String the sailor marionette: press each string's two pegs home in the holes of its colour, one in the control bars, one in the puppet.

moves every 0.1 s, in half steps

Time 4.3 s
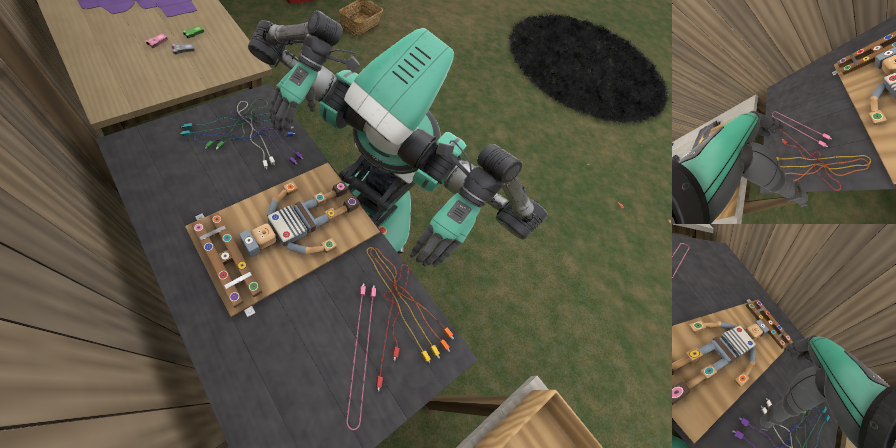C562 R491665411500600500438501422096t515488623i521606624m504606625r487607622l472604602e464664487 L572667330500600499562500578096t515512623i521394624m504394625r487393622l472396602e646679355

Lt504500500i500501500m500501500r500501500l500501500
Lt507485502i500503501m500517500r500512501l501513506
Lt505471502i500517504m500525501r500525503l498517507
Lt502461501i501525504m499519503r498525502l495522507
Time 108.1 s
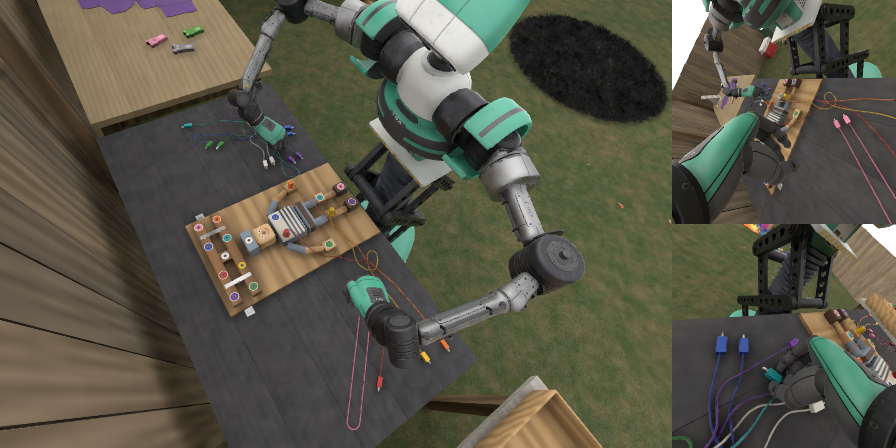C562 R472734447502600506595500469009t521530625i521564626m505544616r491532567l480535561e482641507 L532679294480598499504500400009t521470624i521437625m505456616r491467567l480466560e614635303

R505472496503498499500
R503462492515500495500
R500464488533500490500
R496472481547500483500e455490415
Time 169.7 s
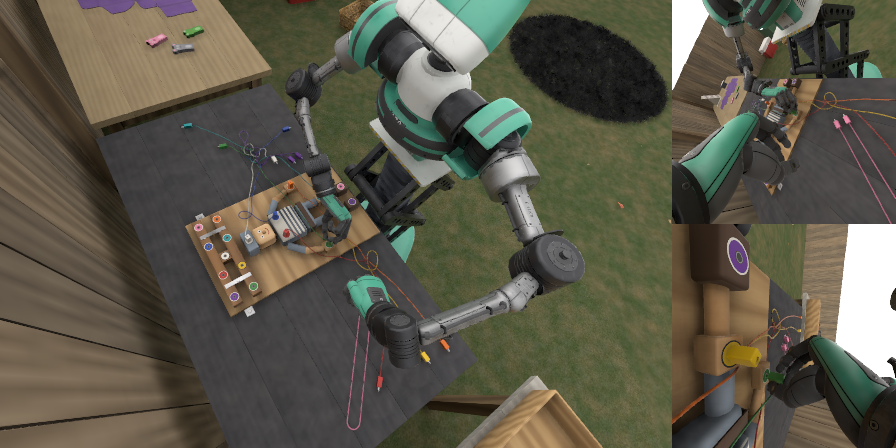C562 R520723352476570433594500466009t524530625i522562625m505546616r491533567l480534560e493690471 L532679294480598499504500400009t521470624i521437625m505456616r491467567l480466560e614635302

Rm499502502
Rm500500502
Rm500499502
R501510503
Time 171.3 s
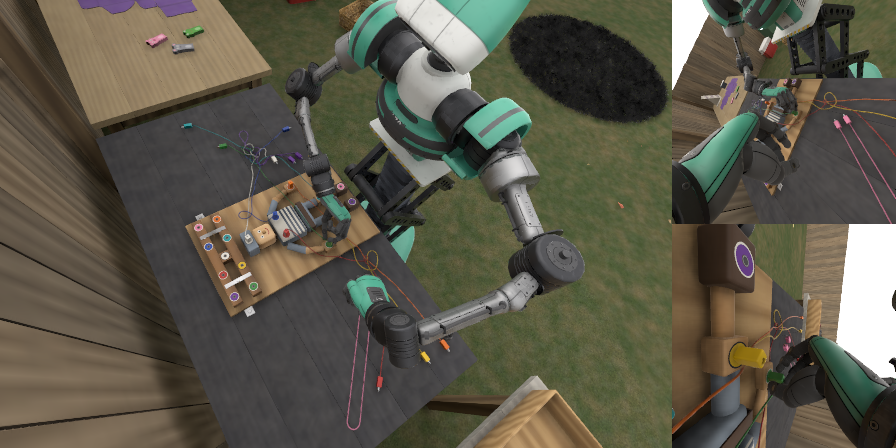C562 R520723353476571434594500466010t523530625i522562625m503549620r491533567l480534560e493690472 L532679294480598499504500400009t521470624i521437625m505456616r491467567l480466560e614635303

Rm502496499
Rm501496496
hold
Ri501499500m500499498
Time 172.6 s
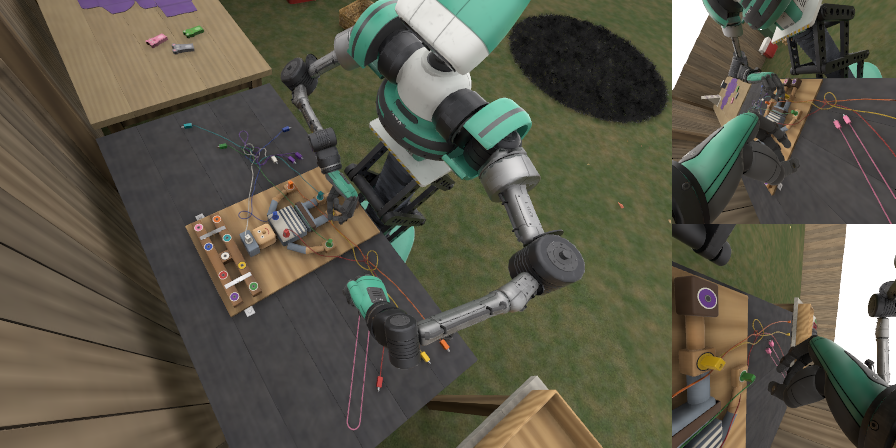C562 R522705360476571434594500466009t522530625i521563626m505545617r491533567l480534560e489685477 L532679294480598499504500400009t521470624i521437625m505456616r491467567l480466560e614635302

R502468504e499498494
R502484501
hold
hold
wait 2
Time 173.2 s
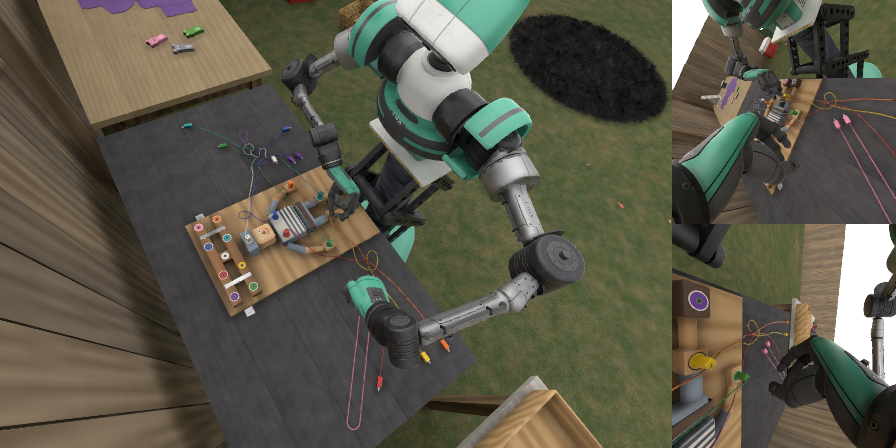C562 R523702361476571434594500466009t521530625i521563626m505545617r491533567l480534560e489685476 L532679294480598499504500400009t521470624i521437625m505456616r491467567l480466560e614635302

R497498501501502498500
R493496503502506494500
R487494506503512485500e512512510
R480492508503518478500e521520516
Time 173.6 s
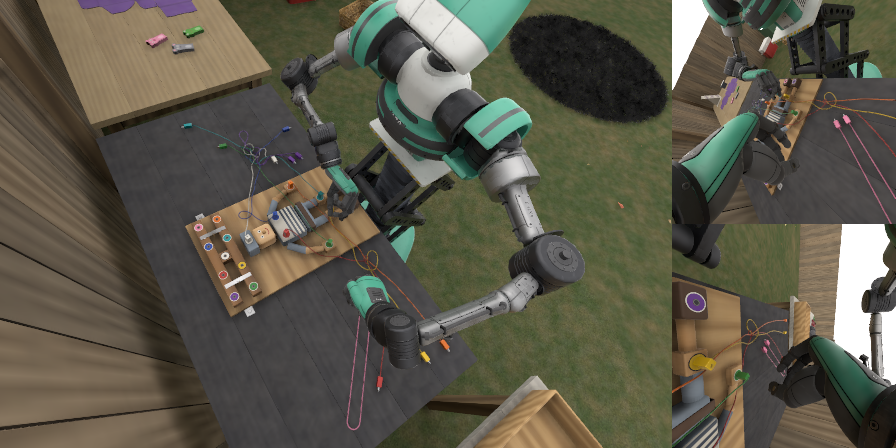C562 R521702361477573435592496462009t521530625i521563626m505545617r491533567l480534560e490685477 L532679294480598499504500400009t521470624i521437625m505456616r491467567l480466560e614635302

R473490511505524470500e527524520
R465488517509528465500e530524524
R456490524510534459500e538526530
R447496532512538453500e543528536
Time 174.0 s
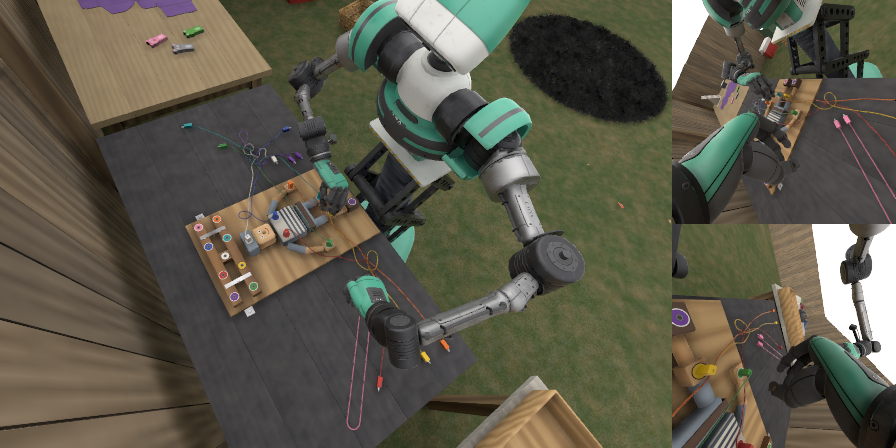C562 R515700365483581443580478445009t521530625i521563626m505545617r491533567l480534560e496690482 L532679294480598499504500400009t521470624i521437625m505456616r491467567l480466560e614635302

R441500542512542448500e549528542
R435504555515546445500e555526548
R430508566516548443500e560522551
R428514577517550442500e563516553
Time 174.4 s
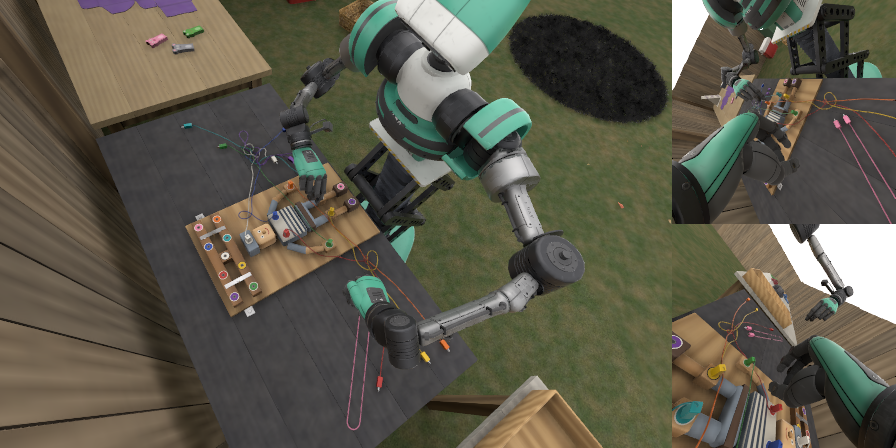C562 R503701375500589454547460422009t521530625i521563626m505545617r491533567l480534560e507695491 L532679294480598499504500400009t521470624i521437625m505456616r491467567l480466560e614635302

R430520588519552443500e565512557
R432522599519552443500e567504558
R437522607519552443500e567498558
R442522613519552446500e565490557
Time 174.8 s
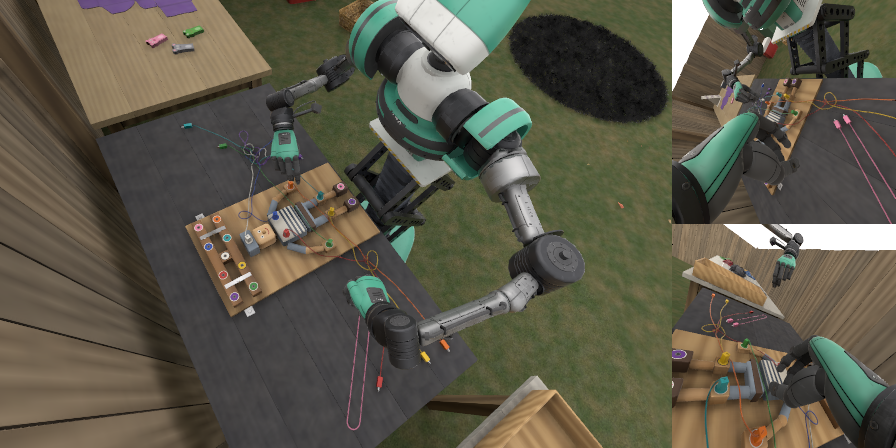C562 R490705395521590461499460408009t521530625i521563626m505545617r491533567l480534560e520696503 L532679294480598499504500400009t521470624i521437625m505456616r491467567l480466560e614635303

R450522616519550450500e562486555
R457518616518546454500
R464514613516542458500
R473508607515538462500
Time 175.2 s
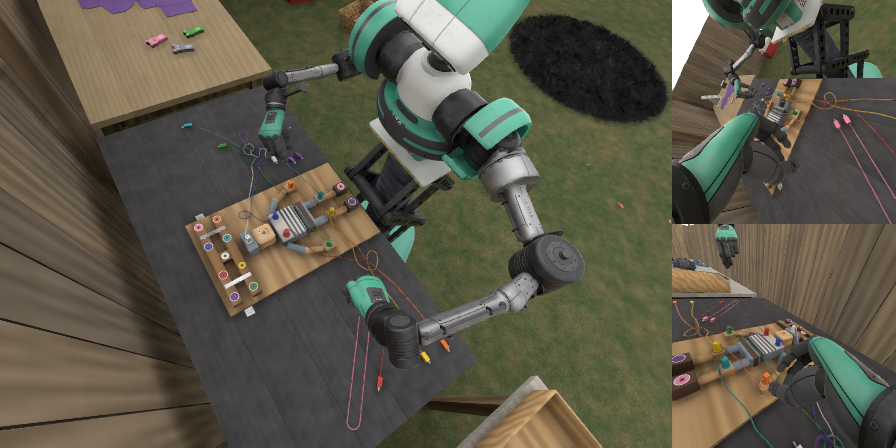C562 R482708418537584461459477412009t521530625i521563626m505545617r491533567l480534560e532693513 L532679294480598499504500400009t521470624i521437625m505456616r491467567l480466560e614635302

R479506597514536468500e543472540
R484502583512530474500e535472535
R488500569512524479500e527474528
R492496552508518484500e520480520
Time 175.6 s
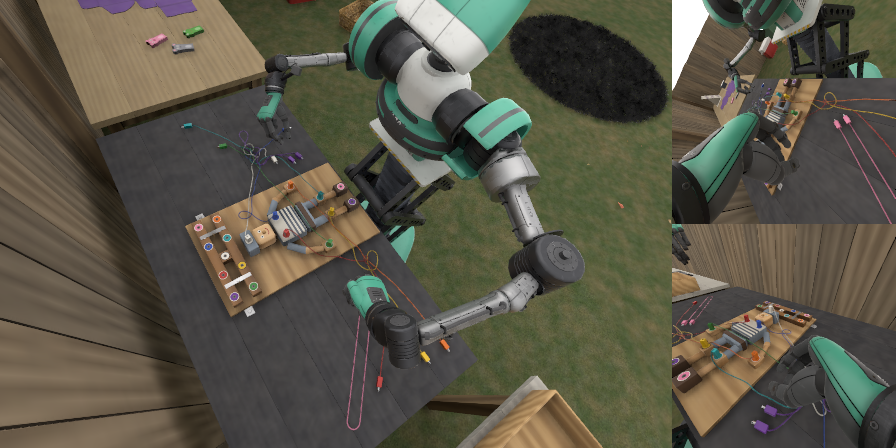C562 R479708435544580459438494422009t521530625i521563626m505545617r491533567l480534560e540688520 L532679294480598499504500400009t521470624i521437625m505456616r491467567l480466560e614635303

R495498537507514490500e513484516
R497500522504508493500
hold
hold
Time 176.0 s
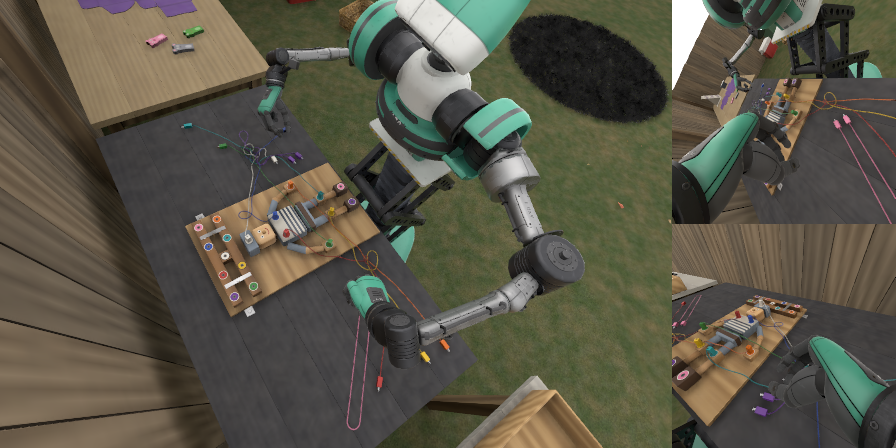C562 R478708440545579458432500427009t521530625i521563626m505545617r491533567l480534560e542686522 L532679294480598499504500400009t521470624i521437625m505456616r491467567l480466560e614635302

hold
R500514500
R500532500
R500554500
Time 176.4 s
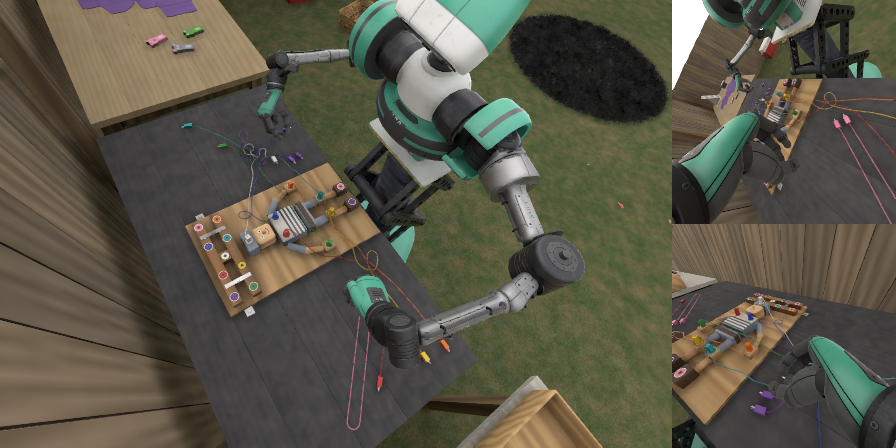C562 R478711440546579458432500426009t521530625i521563626m505545617r491533567l480534560e542686522 L532679294480598499504500400009t521470624i521437625m505456616r491467567l480466560e614635302

R500566500
R500566500
R500558500
R500546500
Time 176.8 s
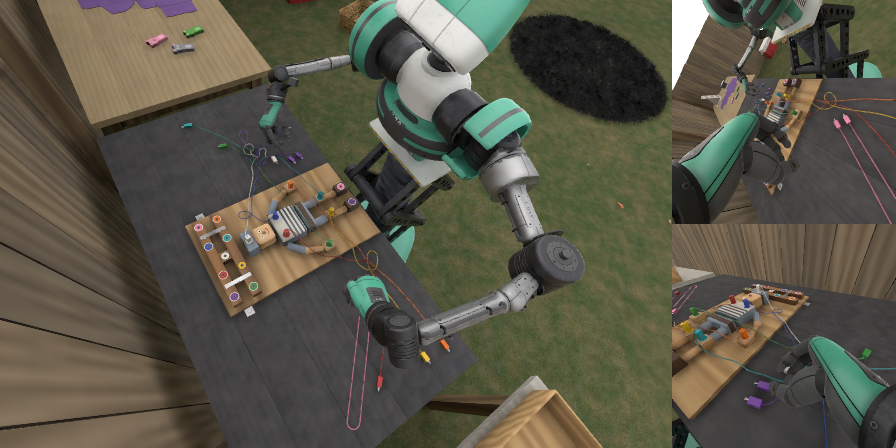C562 R478723440546578458433500426009t521530625i521563626m505545617r491533567l480534560e544688520 L532679294480598499504500400009t521470624i521437625m505456616r491467567l480466560e614635302

R500534500
hold
R500506500
hold
hold
R500498500
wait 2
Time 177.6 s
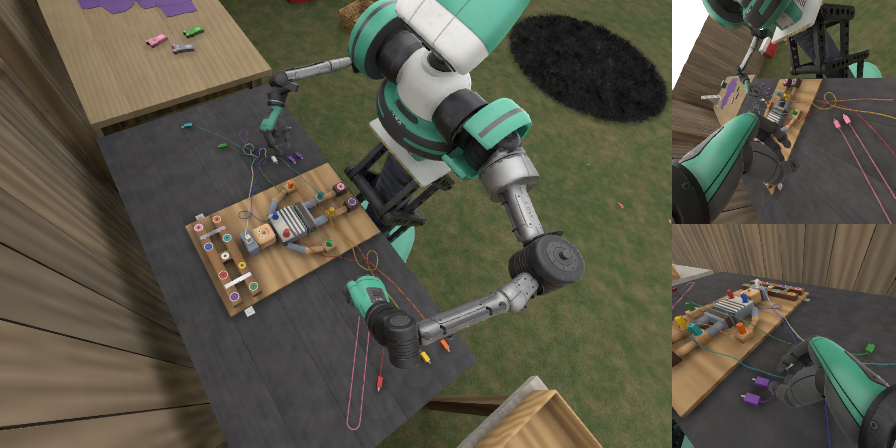C562 R478728440546579458432500426009t521530625i521563626m505545617r491533567l480534560e545689519 L532679294480598499504500400009t521470624i521437625m505456616r491467567l480466560e614635302

R500498500
hold
R500498500
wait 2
R514516493500498500500
R527530484
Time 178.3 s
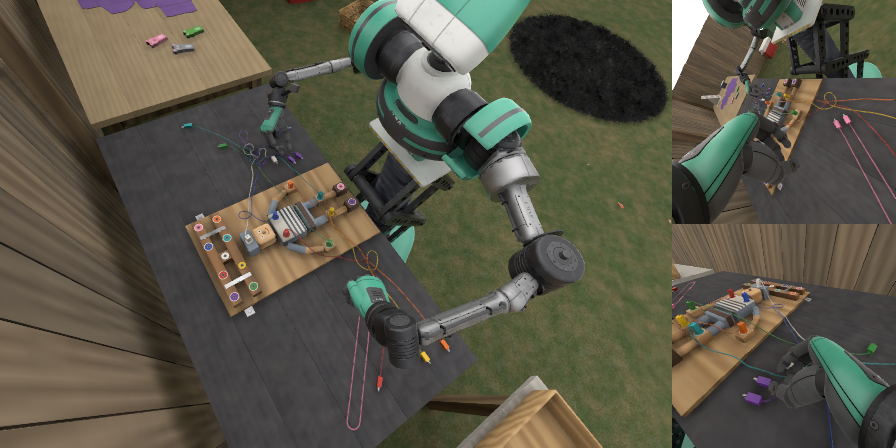C562 R480730439546579459433500426009t521530625i521563626m505545617r491533567l480534560e545689519 L532679294480598499504500400009t521470624i521437625m505456616r491467567l480466560e614635302

R528536483500498500500
R520528484
R511520491
R506512494
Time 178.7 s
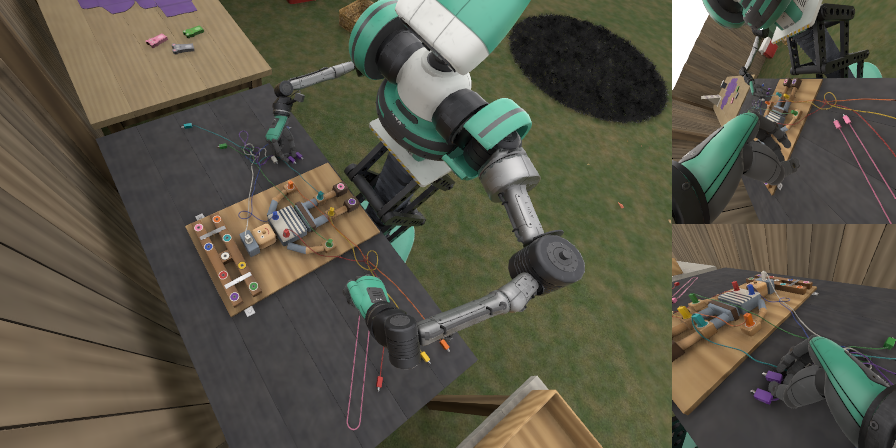C562 R484735436546579459433500425009t521530625i521563626m505545616r491533567l480534560e548690518 L532679294480598499504500400009t521470624i521437625m505456616r491467567l480466560e614635302

hold
R503502499
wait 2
Rt500505500i500496500
Rm500501502
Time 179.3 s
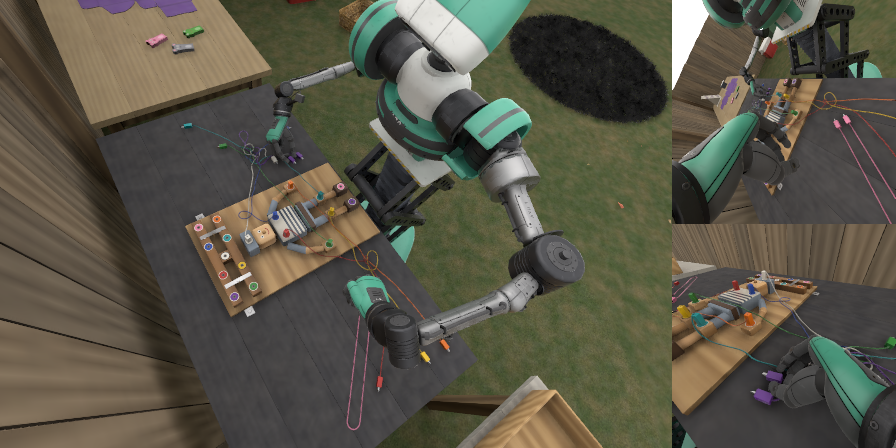C562 R484735436546579459433500425007t521531625i521563626m505544616r491533567l480534560e548691518 L532679294480598499504500400009t521470624i521437625m505456616r491467567l480466560e614635302

Ri500496500m500502502
Rt500502500i500496500
Rt500503499i500496499m500503502
Rt499505499i500494499
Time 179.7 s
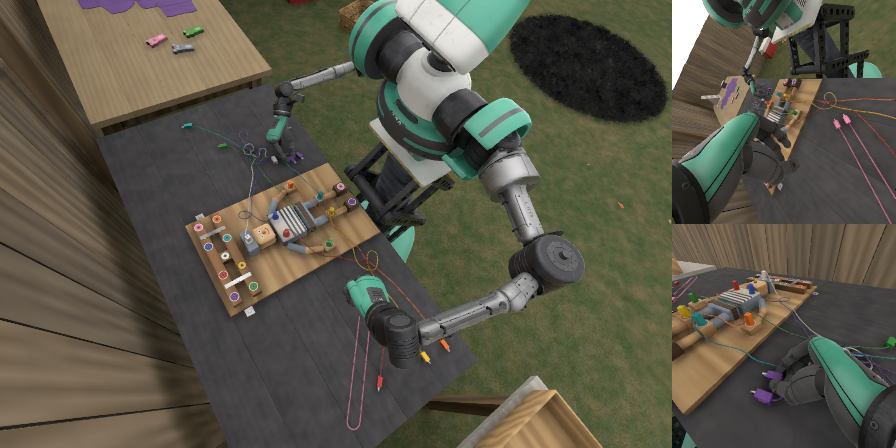C562 R484735436546579459433500425003t521534625i521560626m505544616r491533567l480534560e548691518 L532679294480598499504500400009t521470624i521437625m505456616r491467567l480466560e614635302

Rt500506499i500493499m500504503
Rt502507499i500493498
Rt502508498
Rt502509497i500497498
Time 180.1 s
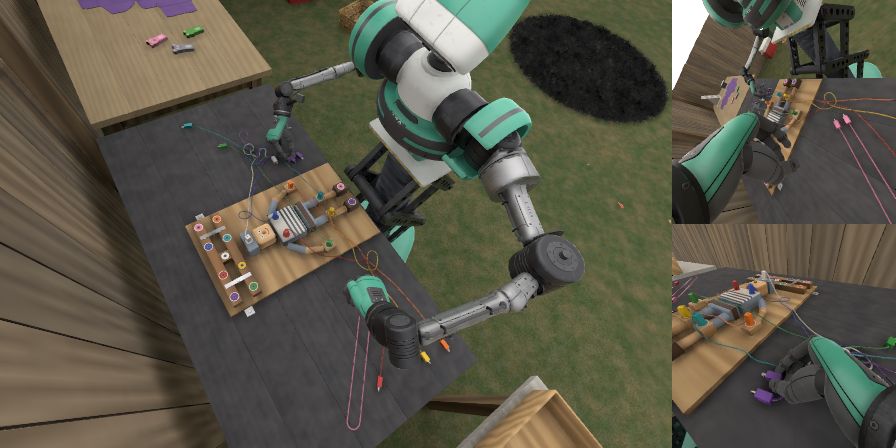C562 R484735436546579459433500425002t522535625i522558626m505545616r491533567l480534560e548691518 L532679294480598499504500400009t521470624i521437625m505456616r491467567l480466560e614635302

hold
hold
hold
R501480496500498500500
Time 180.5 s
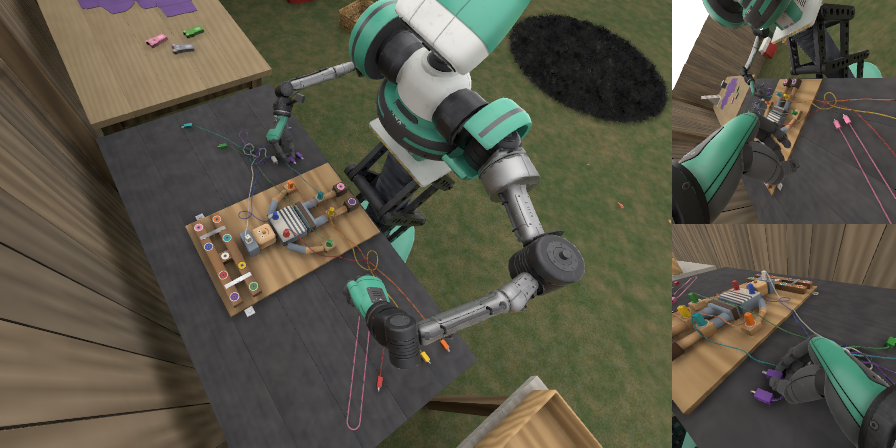C562 R484735436546579459433500425001t523537624i522561626m505545616r491533567l480534560e548690518 L532679294480598499504500400009t521470624i521437625m505456616r491467567l480466560e614635302

R498454484502496504500
R492426461509490511500t498498500m500498498
R489414437516482520500t496496501
R485408414518474527500t496496501
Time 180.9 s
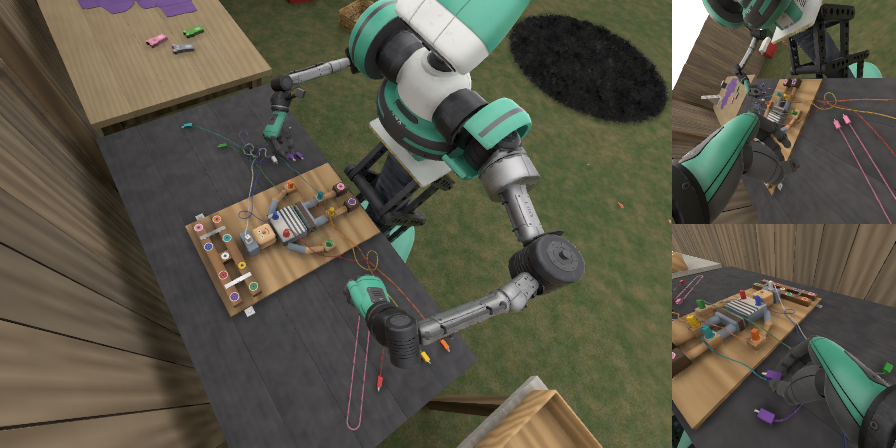C562 R483725432544583465437500422003t522535625i522560626m505546617r491533567l480534560e540689519 L532679294480598499504500400009t521470624i521437625m505456616r491467567l480466560e614635302

R482408400519470529500t498499500
R479414393520470532500t501504499
R479422390518472534500t502508498i499497499e361500416
R479438383516472534500e383512382
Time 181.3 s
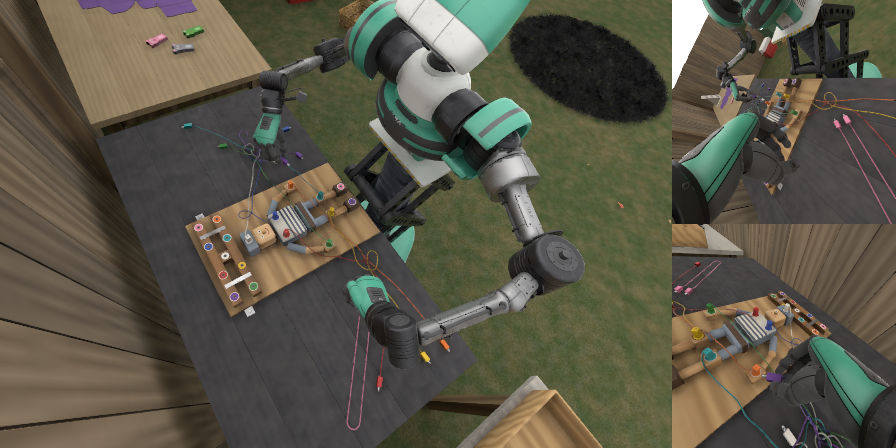C562 R478707410528595487456501410003t520533625i522558625m505544616r491533567l480534560e511687510 L532679294480598499504500400009t521470624i521437625m505456616r491467567l480466560e614635302

R478452373512470537500e401514363
R477470368511470538500t502504499e418502360
R477486365511470538500t502505499
R478494363508470539500t502507499
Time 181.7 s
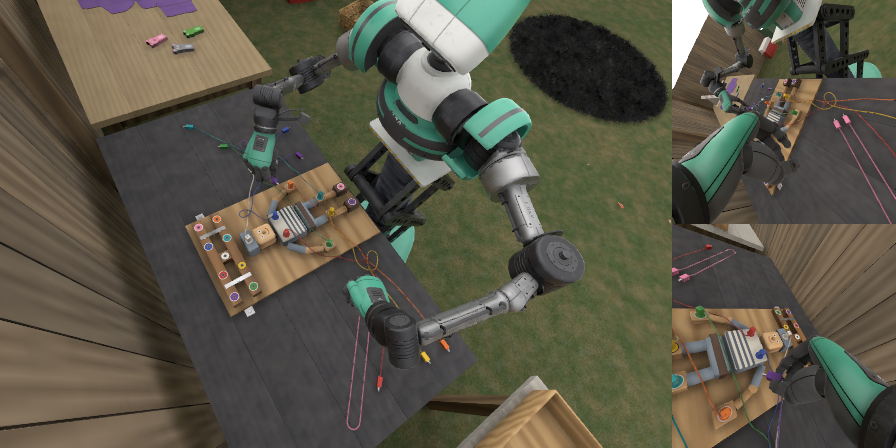C562 R472701385505600499475501403003t522534625i521558625m505544616r491533567l480534560e494688482 L532679294480598499504500400009t521470624i521437625m505456616r491467567l480466560e614635302

R477498365505470539500t502509498
R477500365502470540500t502510498
R477500365501470542500
R478502366499470542500
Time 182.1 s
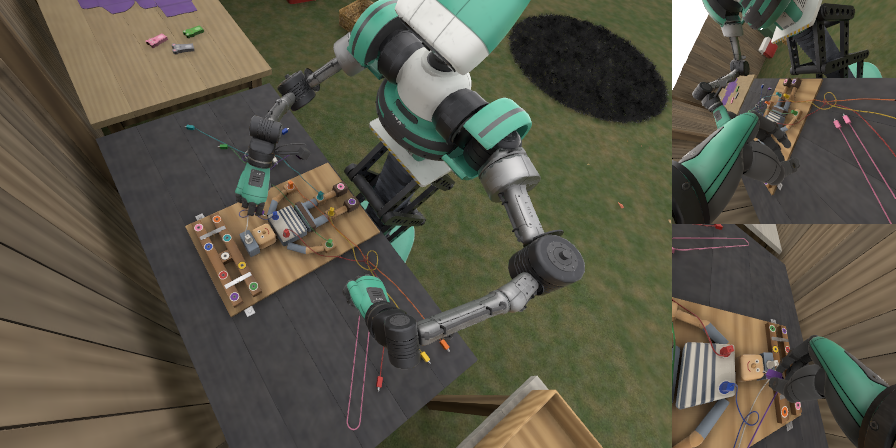C562 R466700359478598502495501400001t524537625i521560626m505544616r491533567l480534560e488683458 L532679294480598499504500400009t521470624i521437625m505456616r491467567l480466560e614635302

R478502366497468541500
R477504368494468539500
R476508369491468539500
R477528375491470539500
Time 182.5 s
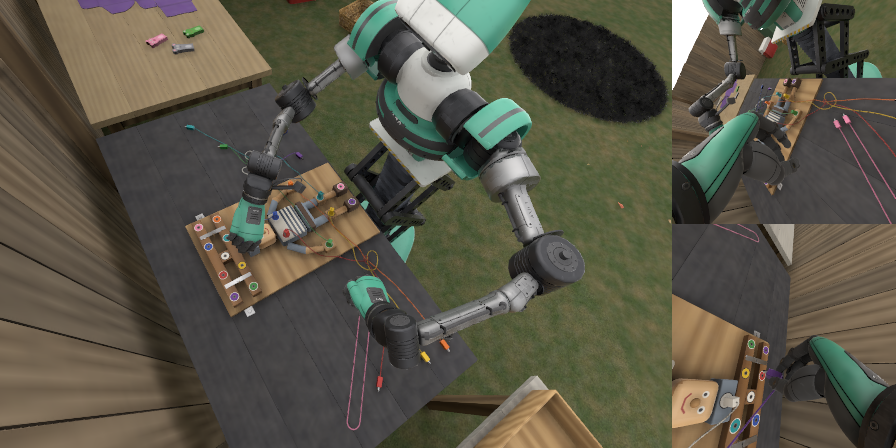C562 R461700336456590495513501401001t524537625i521561626m505544616r491533567l480534560e489676439 L532679294480598499504500400009t521470624i521437625m505456616r491467567l480466560e614635302

R479548383489470538500
R483564405488474533500
R489568430488478528500e529492457
R495560453491484518500e518490469
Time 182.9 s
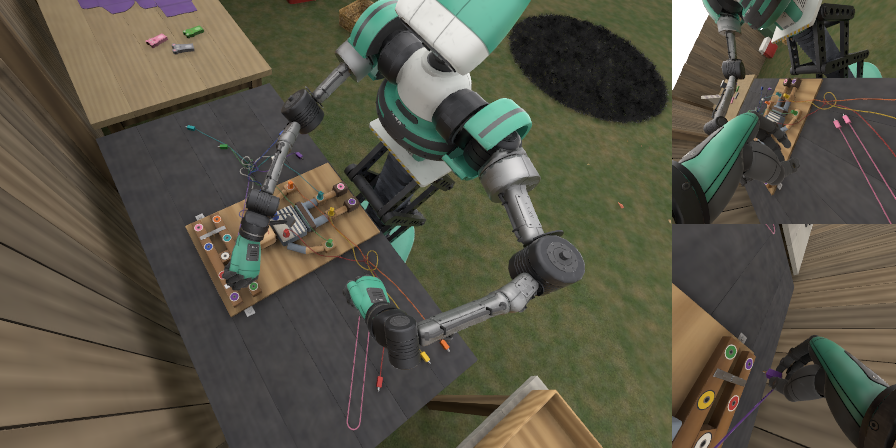C562 R455711312437574479533501406001t524537625i521561626m505544616r491533567l480534560e495672426 L532679293480598499504500400009t521470624i521437625m505456616r491467567l480466560e614635302

R495546471493490510500e511486476
R498534484e505490484
R499522494e502494494
R503514499e500498500
